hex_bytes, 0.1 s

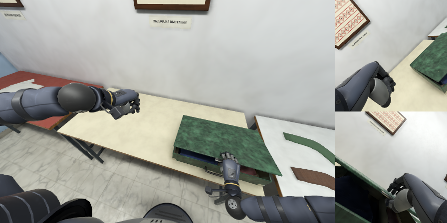R 303 627 256, 18 66 73, 15 -75 64, 18, tips 15 31 124, 21 64 125, 4 64 125, -12 64 122, -27 66 109. L -130 332 339, 13 97 22, -49 26 -83, 0, tips 21 -44 81, 17 -47 124, 6 -43 74, -10 -40 66, -22 -39 59. Base. Head 10 45. Camera 810, 0 71 71, 100 0 0

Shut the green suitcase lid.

7FE7AD8247DF805805D1D800800800800800800800800800800800800800800800800800800800800800FFF800800800800800800800800800800800800800800800800800800800800
